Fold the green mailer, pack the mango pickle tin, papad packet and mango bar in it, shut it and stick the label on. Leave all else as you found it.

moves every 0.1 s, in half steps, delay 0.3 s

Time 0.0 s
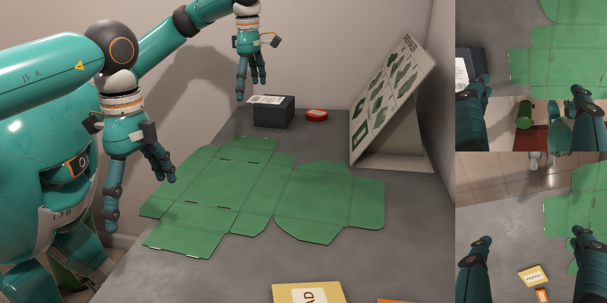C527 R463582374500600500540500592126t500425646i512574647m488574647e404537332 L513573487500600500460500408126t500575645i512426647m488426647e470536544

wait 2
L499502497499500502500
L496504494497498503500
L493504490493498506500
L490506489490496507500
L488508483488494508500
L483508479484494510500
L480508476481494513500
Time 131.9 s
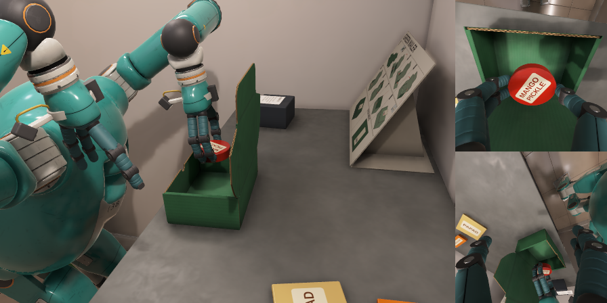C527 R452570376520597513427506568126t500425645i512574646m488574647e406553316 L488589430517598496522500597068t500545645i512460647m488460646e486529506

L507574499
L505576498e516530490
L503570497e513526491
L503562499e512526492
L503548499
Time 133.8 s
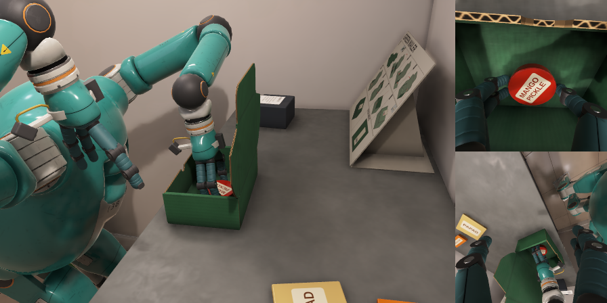C527 R452570376520597513427506568126t500425645i512574646m488574647e406553316 L490615429517599496522500597074t500548645i512457647m488457647e492541503

hold
hold
hold
hold
hold
hold
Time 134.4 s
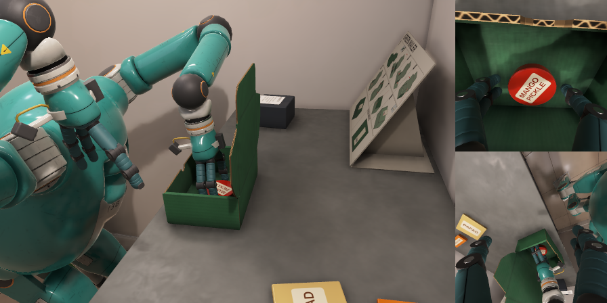C527 R452570376520597513427506568126t500425645i512574646m488574647e406553316 L490615429517599496522500597098t500558646i512443647m488443647e492541503

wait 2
L500498500
L500496500
L500486500
L500470500
L497452501
L493436501
L488420501e479458508
L487410505e475454511
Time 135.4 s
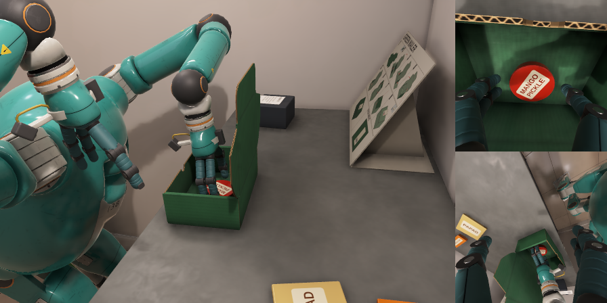C527 R452570376520597513427506568126t500425645i512574646m488574647e406553316 L490610429517598496522500597098t500558646i512443647m488443647e491538505

L487414523501500503500e477462525
L489426543503500508500e483472543
L491442566504500511500
L494460579503500512500
L496482556502500510500
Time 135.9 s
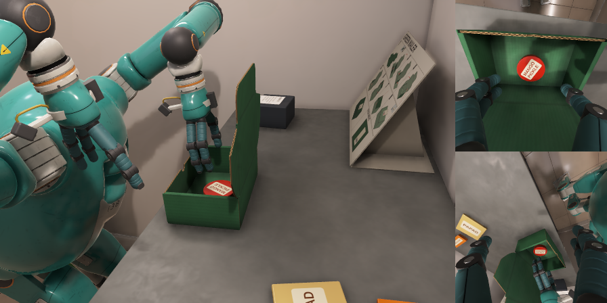C527 R452570376520597513427506568126t500425645i512574646m488574647e406553316 L487590431516599496523500597098t500558646i512443647m488443647e486529508

L499494522
hold
hold
R541506484498512504500 L495492535500524496500
R583514468499524506500 L490484575499546493500
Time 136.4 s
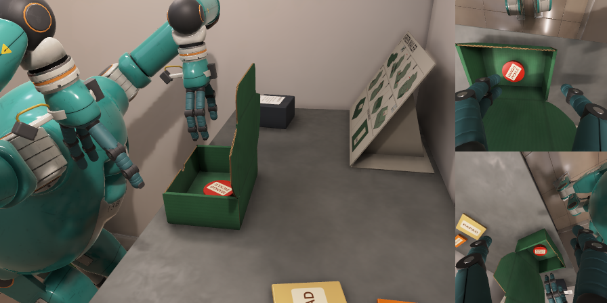C527 R452570376520597513427506568126t500425645i512574646m488574647e406553317 L485581446508600498523500597098t500558646i512443647m488443647e484528522

R598518464500530509500 L488480592497554492500e476514604
R599518462498532508500 L487480589497556492500e468516602
R598518459497532507500 L487480586497556492500e465524600
R597518461497530507500 L486480588499556493500e460530596
R597518461498530508500 L487480589499556493500e450530594
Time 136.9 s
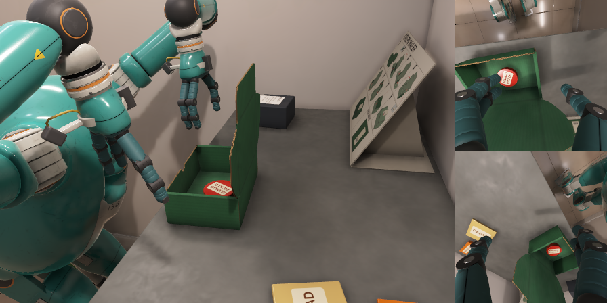C527 R466572371517598510437503578126t500425645i512574647m488574647e412551317 L484578458512599494548500587098t500558646i512443647m488443647e482530536

R597518461498532508500 L487480589499556493500e440532591
R598516459497532507500 L486480588499556493500e432534585
R597518461497530507500 L488482583499552493500e431532574
R597518461497530507500 L494488550500532496500
R598520459497532507500e574496534
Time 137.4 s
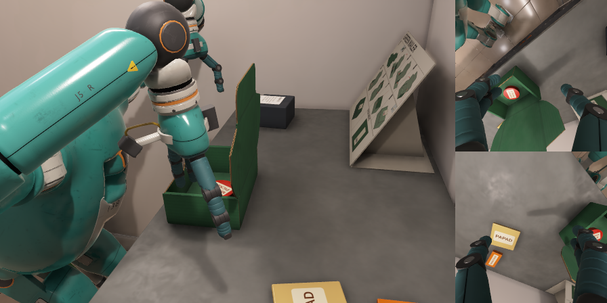C527 R492577360510599505462500592126t500425645i512574647m488574647e429549320 L480572482514598483586496551098t500558646i512443647m488443647e469538563

R595528460497530507500e573500538 L501500498
R589538464497528505500e568508538
R567564474498520504500e548518524 L500500500500500500500
R542578484499512502500
R519554491498506499500
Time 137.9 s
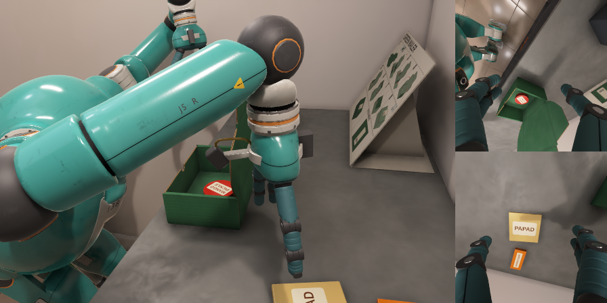C527 R518583349502600501489499599126t500425645i512574647m488574647e449549328 L479570493513597479596493528098t500558646i512443647m488443647e459542573

R506520496
hold
hold
hold
hold
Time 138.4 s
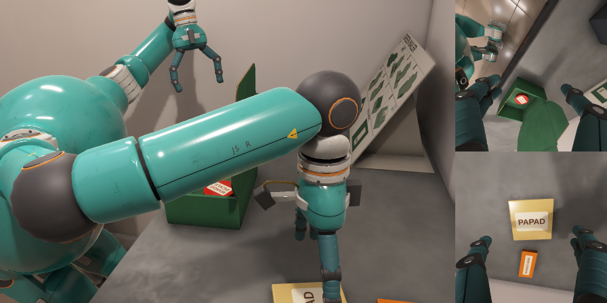C527 R528596345500600500500500600126t500425645i512574647m488574647e457554332 L479570493513597479596493528098t500558646i512443647m488443647e459542573

R498498499
hold
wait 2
R497530503
R494558504
R495566502
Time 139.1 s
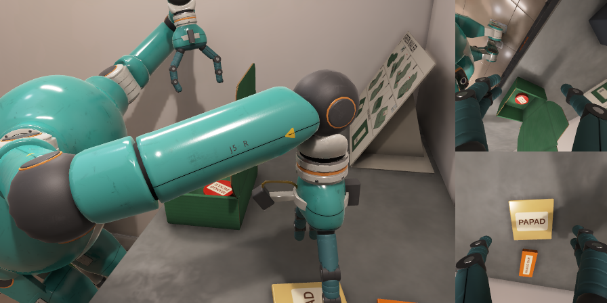C527 R528596345500600500500500600126t500425645i512574647m488574647e456553332 L478570493513597479596493528098t500558646i512443647m488443647e459542573

R497562501
R497554501
R497544501
R498532499
R500524500
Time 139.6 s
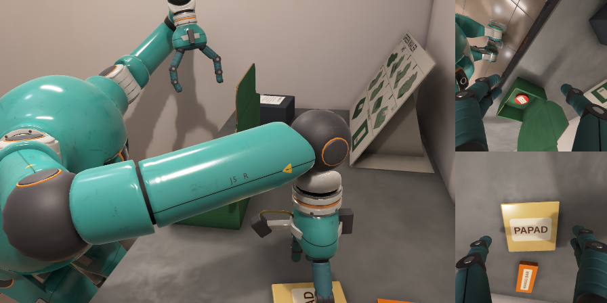C527 R526610346500600500500500600126t500425645i512574647m488574647e454559329 L479570493513597479596493528098t500558646i512443647m488443647e459542573

R500514500
hold
hold
Rt500506500i500495500m500495500
hold
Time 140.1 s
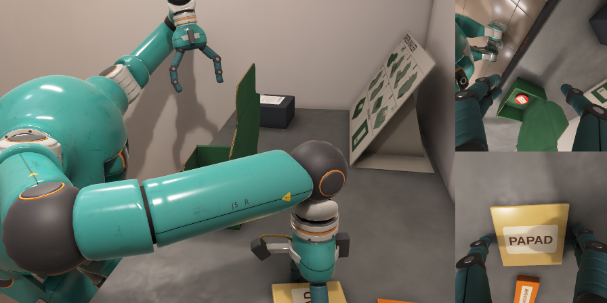C527 R526617346500600500500500600126t500425645i512574646m488574647e454561328 L479570493513597479596493528098t500558646i512443647m488443647e459542573

Rt500506500i500495500m500495500
Rt500505500i500495500m500495500
Ri500494500m500494500
Rt500504500i500494500
Rt500503500i500494500m500494500
Rt500503500i500493500m500494500 L500500500
Rt500503501i500493501m500494501
Rt500503501i500493501m500494501
Rt500504501i500493501m500494501
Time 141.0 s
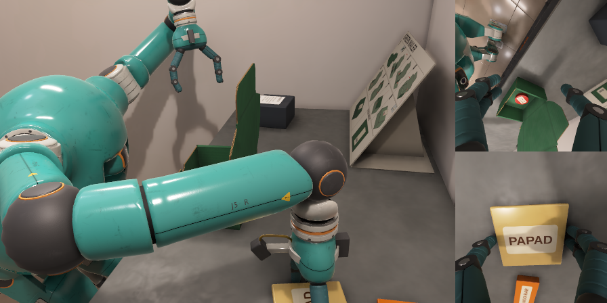C527 R526617346500600500500500600111t500435645i512563646m488563646e454561328 L478570493513597479596493528098t500558646i512443647m488443647e459542573

Rt500503500i500498500
Rt500501500m500499500
Rt500507501i500493501m500494501
Rt500514503i500487502m500488502
R500502500499502502500t500519502i500483502m500484502
Rt500518502
Rt500519501i500483501m500484501
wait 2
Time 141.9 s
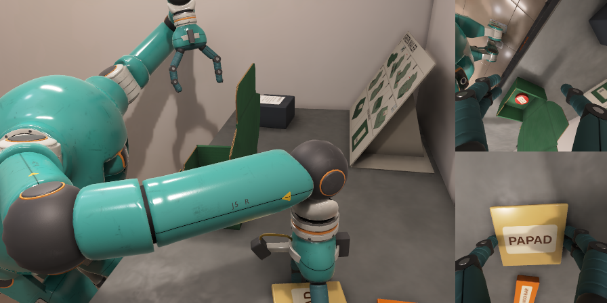C527 R526617346500600500500500600105t500437646i512559646m488559647e454561328 L478570493513597479596493528098t500558646i512443647m488443647e459542573

hold
R501484498e501490503
R501460498e502482505
R500428500e503476508
R497406501e504472511
R491394505e501464512
R479398508
R450422517500504500500
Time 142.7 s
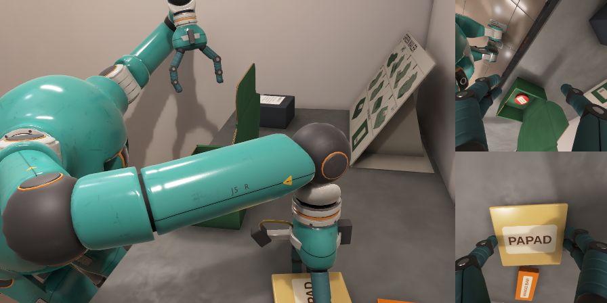C527 R526609345500600500501500600104t500437645i512559646m488559646e455558329 L479570493513597479596493528098t500558646i512443647m488443647e459542573

R421450527500506500500
R403472532500506500500
R398484534500506500500
R399492537502506501500
R400494540501506503500
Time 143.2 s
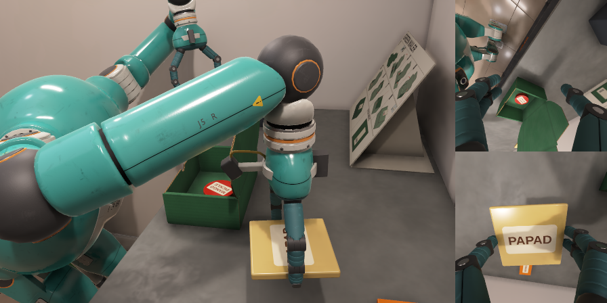C527 R516586349500600500503500600104t500437645i512559646m488559646e449550328 L479570493513597479596493528098t500558646i512443647m488443647e459542573

R404496546501508503500
R410496557501510503500
R423498572501510503500
R436500585502510501500e504484506
R456502599504510502500
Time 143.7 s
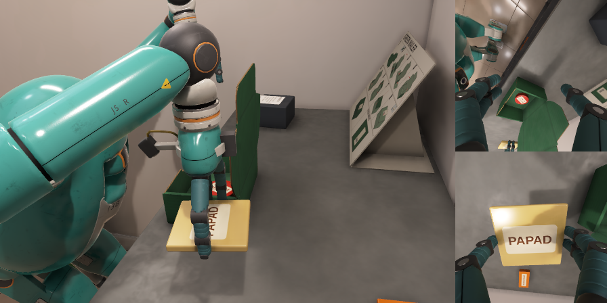C527 R489583360501600499509501600104t500437645i512559646m488559646e431550320 L478570493513597479596493528098t500558646i512443647m488443647e459542573

R475504605503510503500
R493508609501508503500
R509510610502506501500e589472555
R521512607502504501500e590474563
R529512604502504501500e588480572
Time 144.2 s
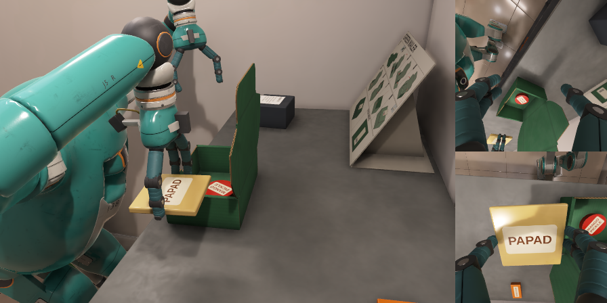C527 R474583383500600499519501598104t500437645i512559646m488559646e436546323 L478570493513597479596493528098t500558646i512443647m488443647e459542573

R539514602e584486576
R545516598e576490579
R547516594e568494582
R546514587e558498580
R528508555
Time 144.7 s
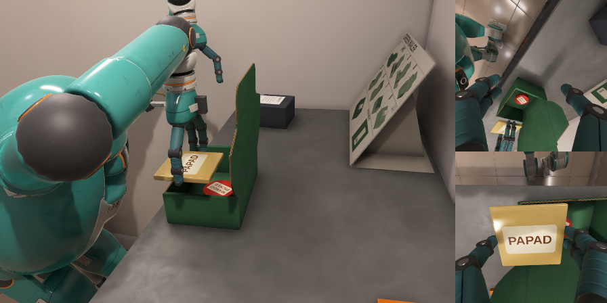C527 R480586412500600499523501597104t500437645i512559646m488559646e461540342 L478570493513597480596493528098t500558646i512443647m488443647e459542573

hold
R500500500
hold
R500504500
R503526499
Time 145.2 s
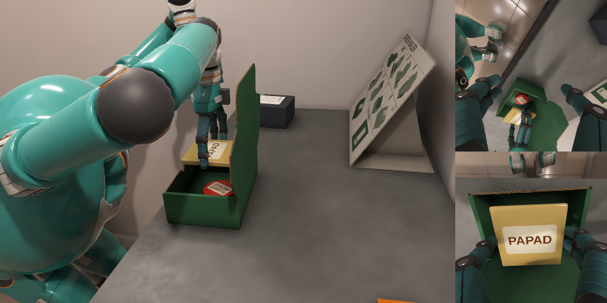C527 R489589429500600499523501597104t500437645i512559646m488559646e473539358 L479570493513597479596493528098t500558646i512443647m488443647e459542573

R505552498
R507564499
R506564501
R504556502
R502546501e505514498
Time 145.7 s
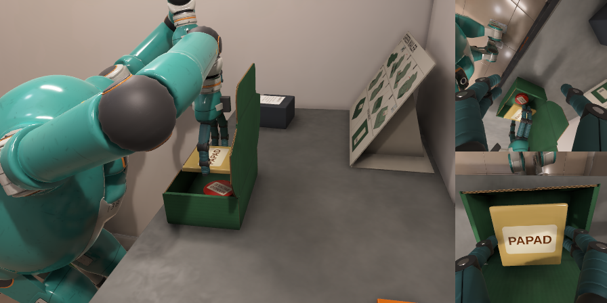C527 R490595429500600500523500597104t500437645i512559646m488559646e474542357 L478570493513597479596493528098t500558646i512443647m488443647e459542573

R502532501
R500522500
R500512500
R500504500
hold
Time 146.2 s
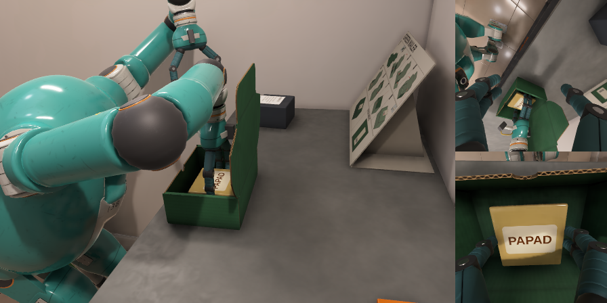C527 R491609429500600500523500597104t500437645i512559646m488559646e477548357 L478570493513597479596493528098t500558646i512443647m488443647e459542573

hold
Rt500510502i500492501m500493501
Rt500501500i500500501m500500501
Rt500499500i500502500m500502500
Rt500497500i500503500m500503500
Rt500496500i500503500m500503500
Rt500493500i500508500m500508500
Rt500490500i500511500m500511500
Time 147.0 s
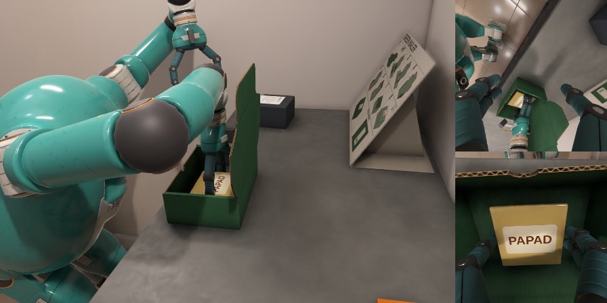C527 R491611429500600500523500597108t500436645i512561646m488561647e477549357 L478570493513597479596493528098t500558646i512443647m488443647e459542573

Rt500493500i500510500m500510500
hold
hold
hold
hold
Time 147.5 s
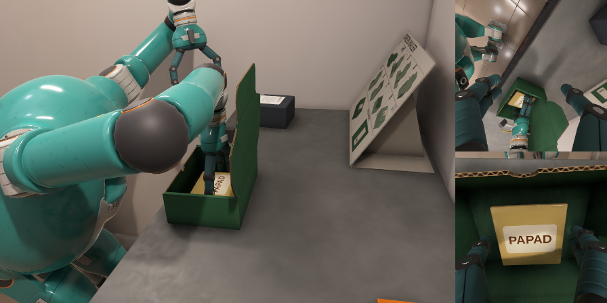C527 R491611429500600500523500597126t500425645i512573646m488572646e477549357 L478570493513597479596493528098t500558646i512443647m488443647e459542573

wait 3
R500498500
R500490500
R500478500
R498464499
R497454501
R493440501
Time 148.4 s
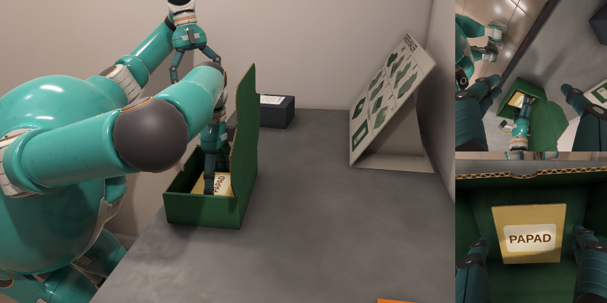C527 R491609429500600500523500597126t500425645i512575646m488574647e477548357 L478570493513597479596493528098t500558646i512443647m488443647e459542573

R488424503
R477420492499500497500e476458495
R470428471498500495500e463460476
R462442449497500492500
R457458436498500490500
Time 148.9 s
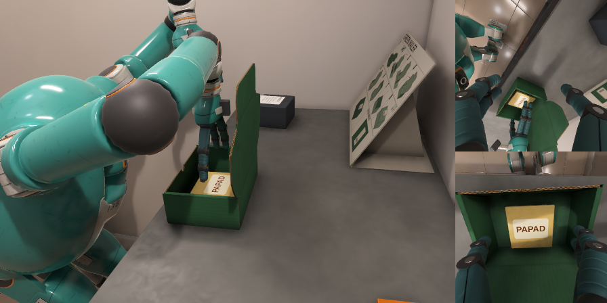C527 R488591429501600500523500597126t500425645i512575646m488574647e473540357 L479570493513597479596493528098t500558646i512443647m488443647e459542573

R465474446498500490500
R483490475
hold
hold
R502500501
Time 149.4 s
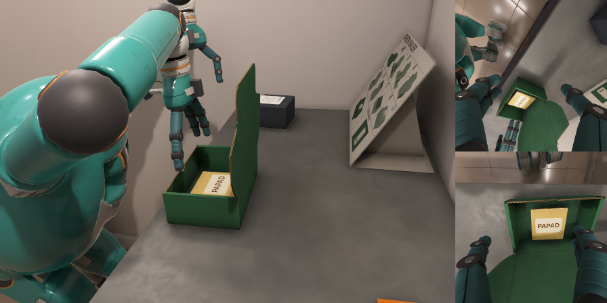C527 R479581417509600499523499597126t500425645i512575646m488574647e462536346 L478570493513597479596493528098t500558646i512443647m488443647e459543573

R491498476t500509500i500491500m500491500
R473496435t500513500i500487500m500488500
R465496404501500498500t500512500i500488500m500489500
R471498392499500497500t500509500i500489500m500490500e404526418
R486500392498500495500t500507500i500488500m500489500e399528429
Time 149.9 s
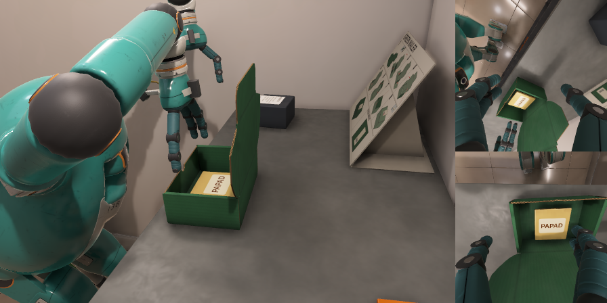C527 R477581410509600498523500597117t500432646i512567647m488567647e457537340 L479570493513597479596493528098t500558646i512443647m488443647e459543573

R504502392497498492500t500506500i500488500m500489500
R523506394495498491500t500505500i500489500m500489500
R544506401496500489500t500506500i500495500m500489500
R564506415496500489500t500507500i500495500m500496500
R580506427497500492500t500508500i500495500m500496500
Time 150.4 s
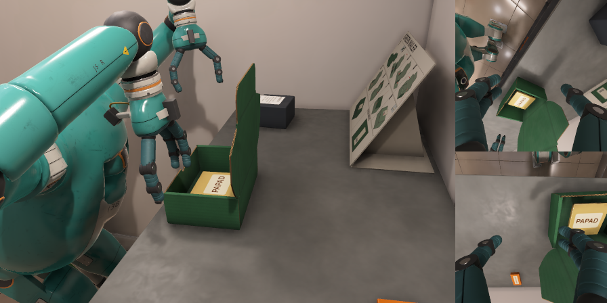C527 R474581384514599498522499598091t500443646i512551647m488552647e435544324 L478570493513597479596493528098t500558646i512443647m488443647e459543573

R593504442496500494500i500499500m500500499
R602502455496500494500t500505500i500493500m500492499
R607502464499500493500t500500499i500499500m500498500e551498515
R608502466499500493500t500502500i500499500e555496519
R608500466t500506500i500496500m500496500e562496524
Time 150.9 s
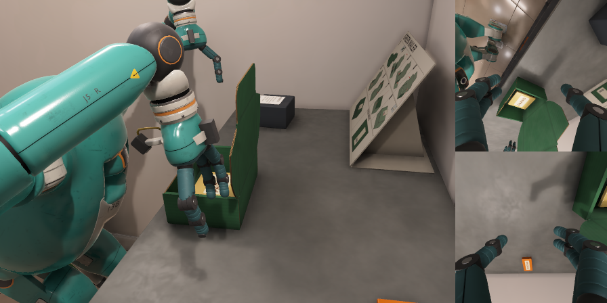C527 R494582363520598496521500598075t500453646i512545647m488545647e428549320 L478570493513597479596493528098t500558646i512443647m488443647e459543573

R609500469498500495500t500516499i500488499m500488499e564498528
R611500470497500492500t500501500i500501500m500501500e565498532
R609502469
R609500469498500495500
R609500469498500495500
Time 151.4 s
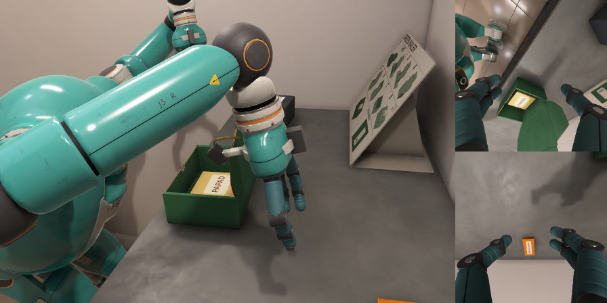C527 R522582353524597495521500598056t500463645i512536646m488536646e443549325 L478570493513597479596493528098t500558646i512443647m488443647e459542573

R606504472497500492500
R599510475
R588524477498500495500
R569558484
R546574491497500497500
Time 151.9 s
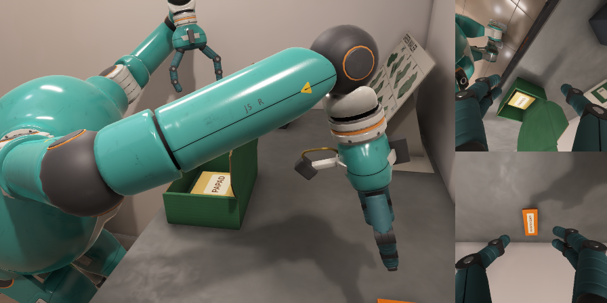C527 R551583343528596494521500598069t500456646i512543647m488542647e462550338 L479570493513597479596493528098t500558646i512443647m488443647e459542573

R525548498
hold
hold
hold
hold
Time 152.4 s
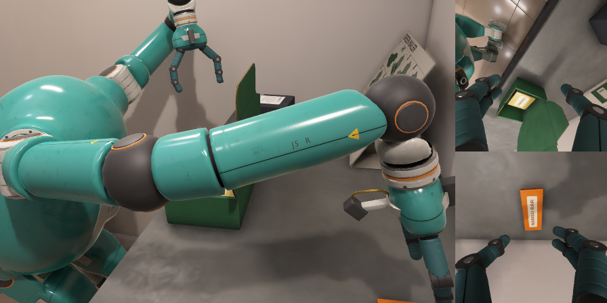C527 R564595339530595493521500598069t500456646i512543647m488543647e474557348 L479570493513597479596493528098t500558646i512443647m488443647e459542573

R499530502e492506488
R499558506
R497568505
R497562505
R498552504
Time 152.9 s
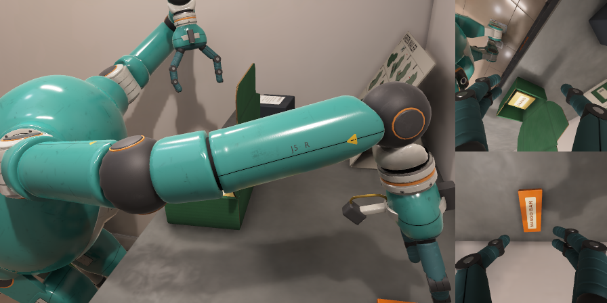C527 R563599340530595493521501598069t500456646i512543647m488543647e473557347 L478570493513597479596493528098t500558646i512443647m488443647e459542573

R499544502501498498500
R500534500
R501524498
R500514500
R500506500
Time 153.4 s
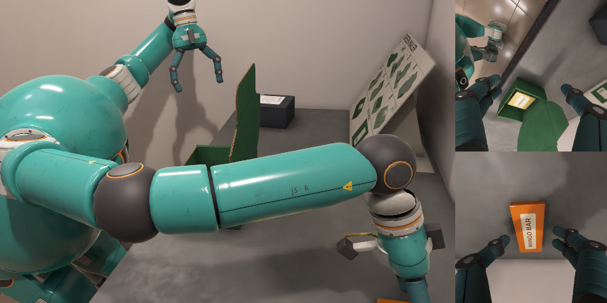C527 R563615341531595493520500598069t500456646i512543647m488543647e471565342 L478570493513597479596493528098t500558646i512443647m488443647e459542573

R500506500499500502500
hold
Rt500504500i500496500m500496500
Rt500505500i500495500m500495500
Rt500505500m500495500 L500500500
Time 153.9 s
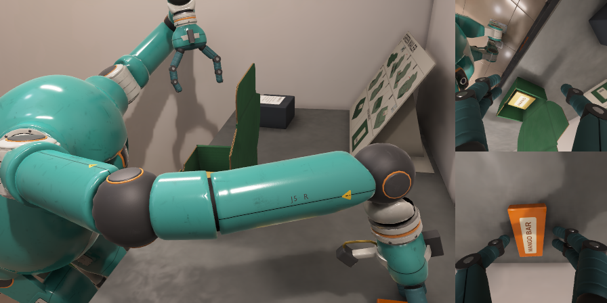C527 R563616341531595494520500598069t500456646i512542646m488543647e471565342 L478570493513597479596493528098t500558646i512443647m488443647e459542573

Rt500505500i500495501m500495500
Rt500505500m500495500
Rt500505500i500495500m500495500
Rt500505500i500499500m500495500
Rt500505500m500495500
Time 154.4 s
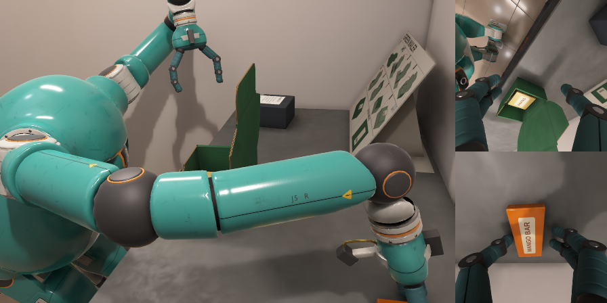C527 R563616341531595494520499598058t500463646i512541647m488536647e471565342 L478570493513597479596493528098t500558646i512443647m488443647e459542573

Rt500505500m500495500
Rt500505500i500499500m500495500
Rt500501500m500499500
Rt500506498i500495500m500495499
Rt500512497i500489500m500490498
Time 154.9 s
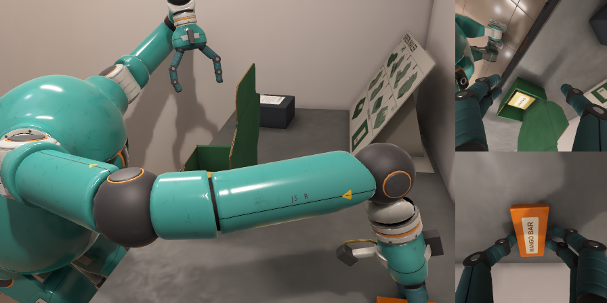C527 R563616341531595494520499598050t500469646i512541646m488530647e471565342 L478570493513597479596493528098t500558646i512443647m488443647e459542573

Rt500517495i500485499m500486497
hold
Rt500516496m500482496
Rt500517495i500494499m500481495
hold
hold
